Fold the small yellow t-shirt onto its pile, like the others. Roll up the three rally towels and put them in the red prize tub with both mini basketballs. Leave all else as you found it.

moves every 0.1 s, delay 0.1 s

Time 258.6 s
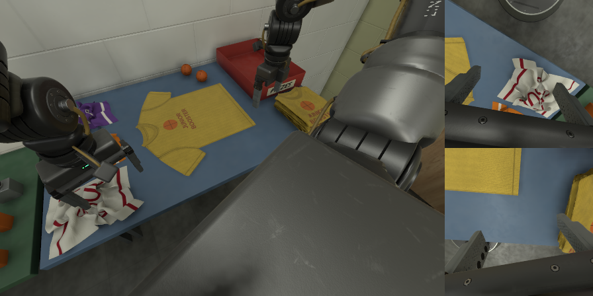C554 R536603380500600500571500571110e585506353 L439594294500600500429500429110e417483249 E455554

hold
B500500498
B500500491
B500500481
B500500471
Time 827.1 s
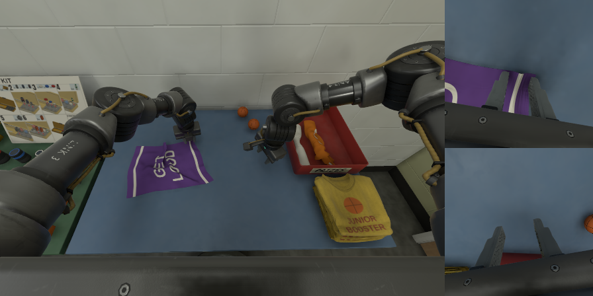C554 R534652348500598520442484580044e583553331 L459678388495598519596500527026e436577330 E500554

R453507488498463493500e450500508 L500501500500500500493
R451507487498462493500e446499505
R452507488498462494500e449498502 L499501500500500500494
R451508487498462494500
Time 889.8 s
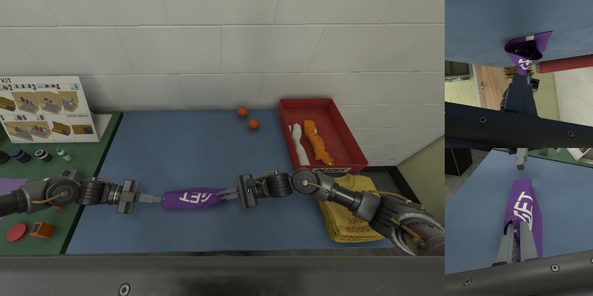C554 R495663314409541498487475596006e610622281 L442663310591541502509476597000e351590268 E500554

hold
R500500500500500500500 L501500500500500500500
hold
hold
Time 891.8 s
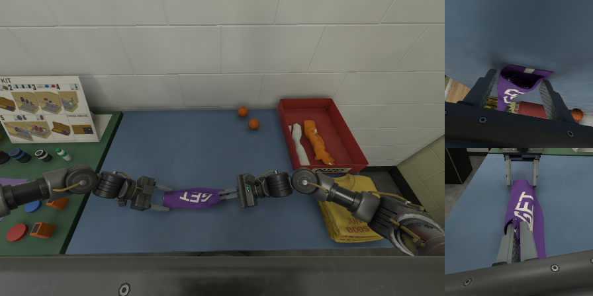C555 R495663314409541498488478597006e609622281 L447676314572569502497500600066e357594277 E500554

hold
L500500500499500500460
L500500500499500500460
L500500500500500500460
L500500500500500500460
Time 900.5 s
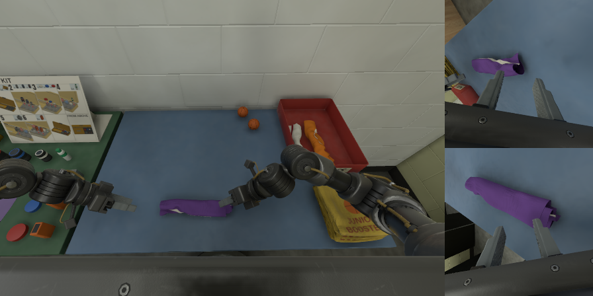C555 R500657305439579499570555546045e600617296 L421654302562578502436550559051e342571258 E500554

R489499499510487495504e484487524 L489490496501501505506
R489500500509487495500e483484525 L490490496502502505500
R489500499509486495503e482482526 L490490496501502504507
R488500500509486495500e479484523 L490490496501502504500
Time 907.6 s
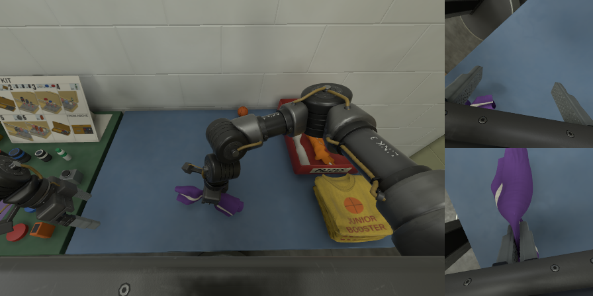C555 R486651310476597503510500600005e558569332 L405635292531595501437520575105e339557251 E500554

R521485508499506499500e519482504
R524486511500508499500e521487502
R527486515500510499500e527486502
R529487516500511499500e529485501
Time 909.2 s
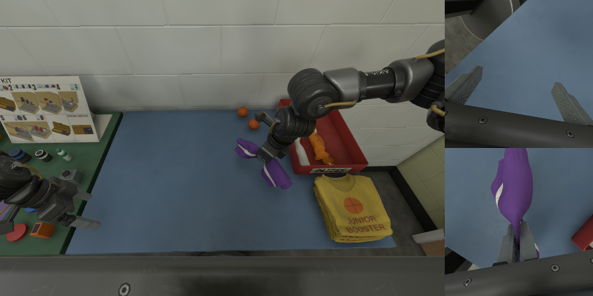C555 R535632338484597517568498573005e605547323 L405635292531595501437520575105e339557251 E500554

R537492524501516501500
R539493524501516501500
R539494524501515501500e524495484
R539496523501514500500e523494484
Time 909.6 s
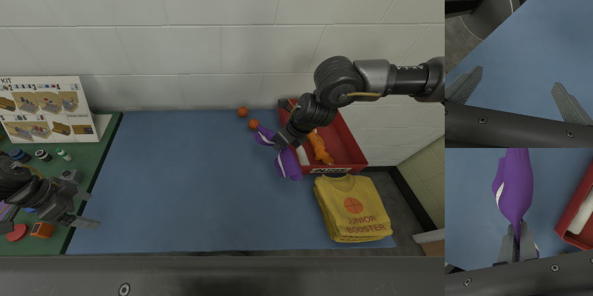C555 R550629347487597521583499556005e616546317 L404635292531595501437520575105e339557251 E500554

R539497523501513500500
R539499522501512500500
R541499523501512500500
R544501522501512500500
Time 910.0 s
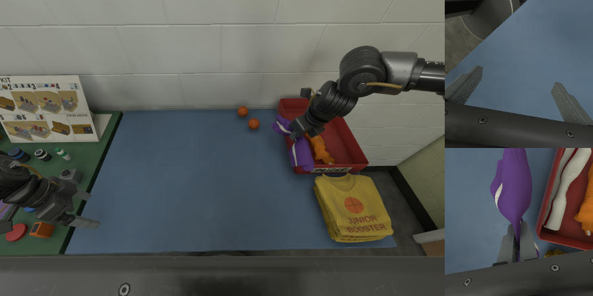C555 R566628357490596524591499541005e624545311 L405634292531595501437520575105e339557251 E500554

R546501523501512500500
R547502523502511500500
R547502524502511499500
R546502522501510499500
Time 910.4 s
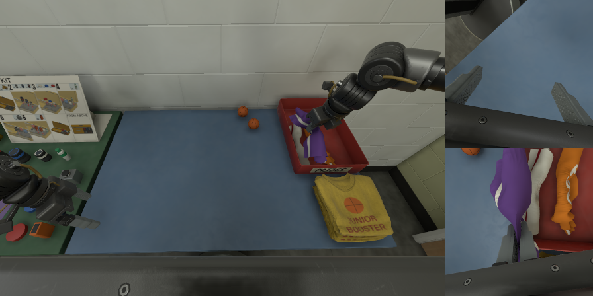C555 R584628366494596527597499526005e630547305 L404634292531595501437520575105e339557251 E500554

R544502521501510500500
R543502519501509500500
R541502518501508500500
R537502515501507500500
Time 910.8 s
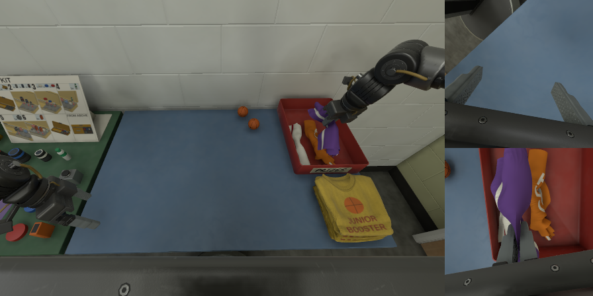C555 R602629374498596528599498513005e632548303 L404634292531595501437520575105e339557251 E500554

R532503513501505500500
R529504511501504500500
R527506509e500500500
R525508507500502500500
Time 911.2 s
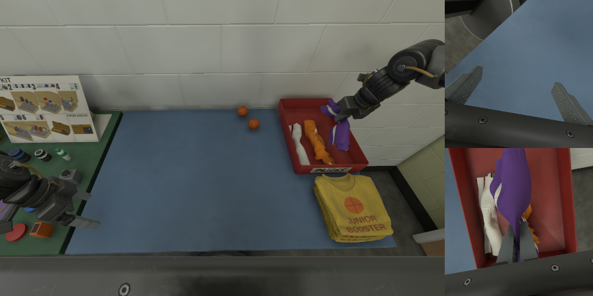C555 R615631379499596529600499507005e633549303 L404634292531595501437520575105e339556251 E500554

R523510507500502500500
R522513507500503500500
R521514507
R519515505
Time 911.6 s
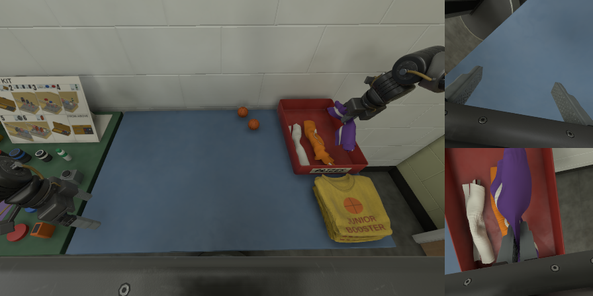C555 R624636382500596529600499504005e632552304 L405635292531595501437520575105e339557251 E500554

R517516504501501500500
R515517503
R512517502500501501500
R507512501
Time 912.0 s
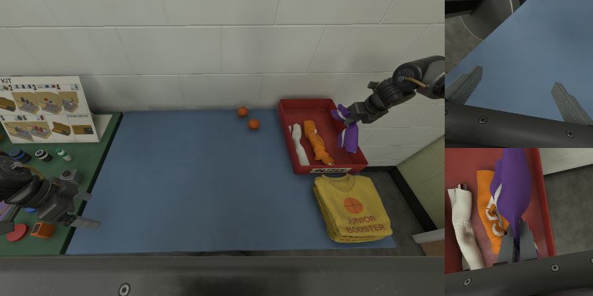C555 R631643384500596530600499503005e630557305 L404635292531595501437520575105e339557251 E500554

hold
hold
R500499499
hold
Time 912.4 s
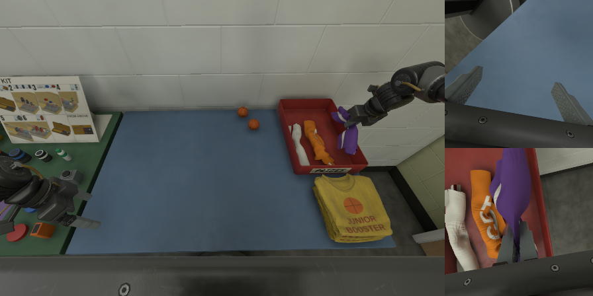C555 R632645384499596529600500503005e630558305 L404635292531595501437520575105e339557251 E500554

hold
hold
hold
hold
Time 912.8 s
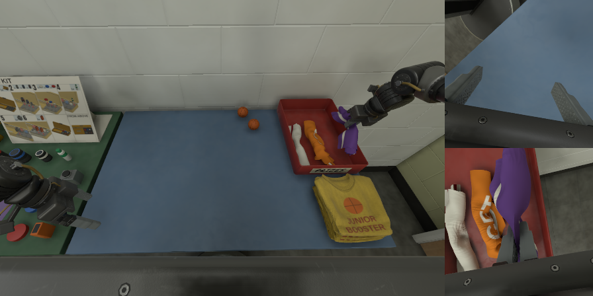C555 R632645384499596529600500503005e630558305 L404635292531595501437520575105e339557251 E500554

hold
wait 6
R502506499500501497500
R503512497499501495500
R504517497499501494500
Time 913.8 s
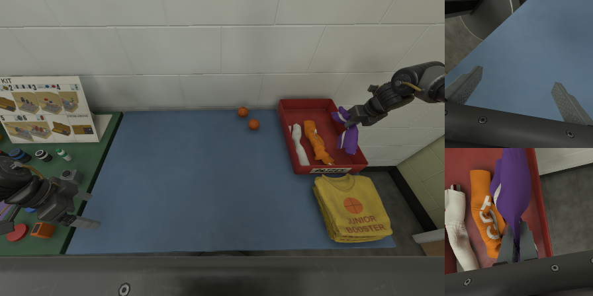C554 R633646384502596529600498502005e629559306 L404635292531595501437520575105e339557251 E500554

R504516498499501494500
R504517499500501494500
R503517499500501494500
R503517500500501495500
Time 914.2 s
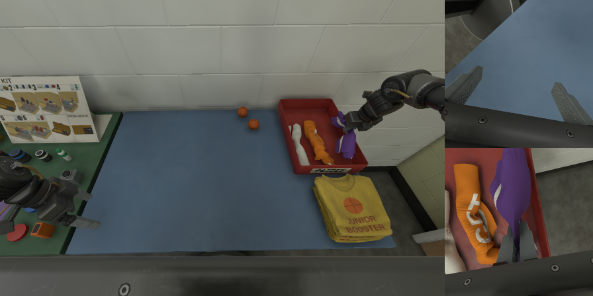C555 R634653383510596528599490501005e628562307 L404635292531595501437520575105e339557251 E500554

R503517501500501495500
R503518502500501495500
R503518503500500495500
R502518503500500496500
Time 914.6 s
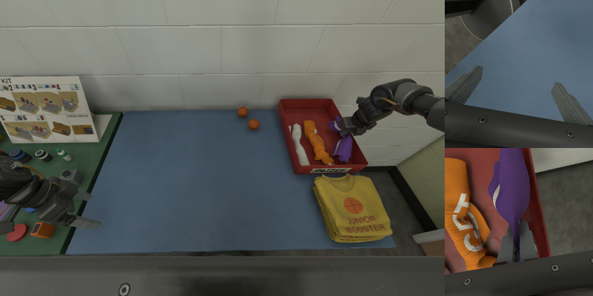C555 R635660383517595527599483500005e624567310 L404635292531595501437520575105e339557251 E500554

R501516504501501497500
R501516503501501497500
R501515503
R501514503501500498500
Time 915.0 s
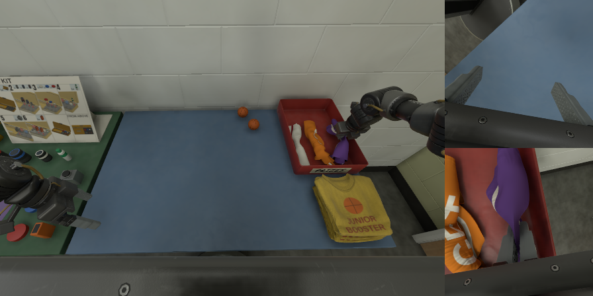C555 R636667384521594528598479499005e620572312 L404635292531595501437520575105e339557251 E500554

R500512504
R500510503
R498508503501500500500
R496507502e495502503
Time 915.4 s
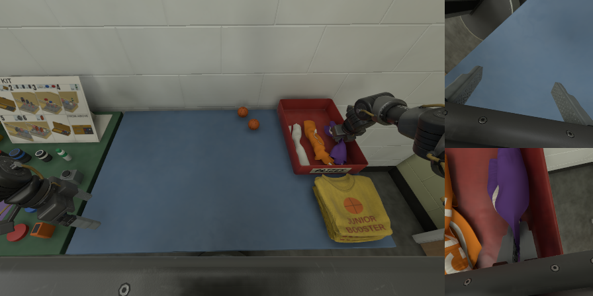C555 R636672386522593529597478499005e617576313 L404635292531595501437520575105e339557251 E500554

R494506502
R493504502
R492503502
R495502501
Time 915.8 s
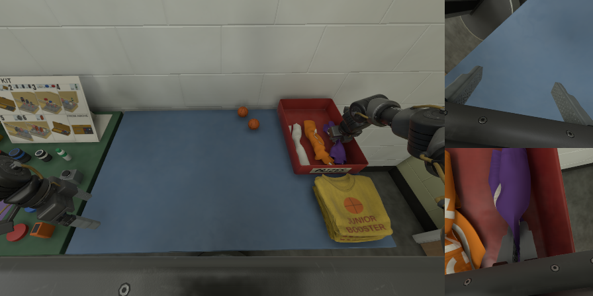C555 R634674387522593529597478499005e615576314 L404635292531595501437520575105e339557251 E500554

hold
hold
hold
hold
R498500500500498499500
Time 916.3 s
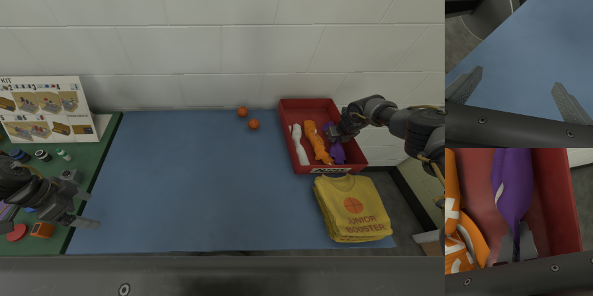C555 R633674387522593529597478499005e614576314 L404635292531595501437520575105e339557251 E500554

R497501500500496499500
R497501500499496499500
R497500500499496499500
R496500501499495498500
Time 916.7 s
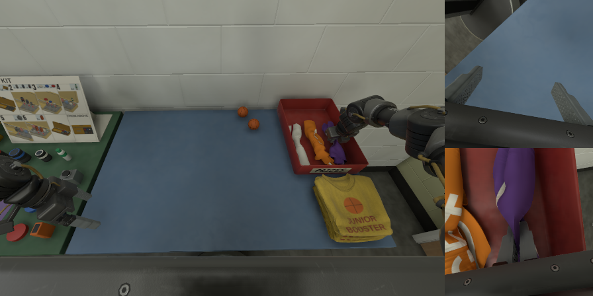C555 R631674387521593530597476505005e614576315 L404635292531595501437520575105e339557251 E500554

R497500500499495498500
hold
R499500500
hold
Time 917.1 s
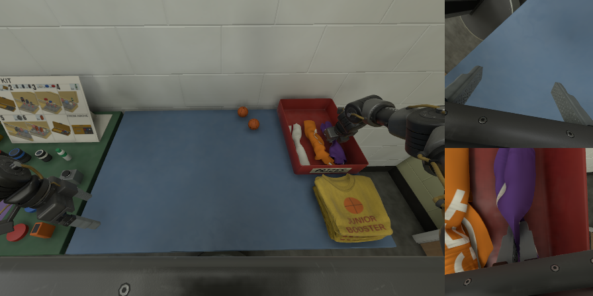C555 R630674387522593530596475509005e614576315 L404635292531595501437520575105e339557251 E500554

hold
R500500500500500500512
hold
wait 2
R500500500500500500516
